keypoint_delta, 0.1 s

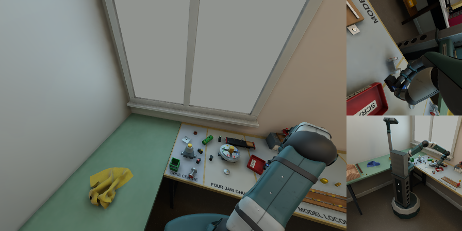R 550 637 354, -28 92 27, -34 17 -93, 10, tips 15 33 124, 23 59 124, 7 57 125. Base. Camera 744, 0 61 80, 100 0 0

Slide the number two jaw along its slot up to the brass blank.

R500500501496501490503498508t502515495i499493497m499492496 B501500501
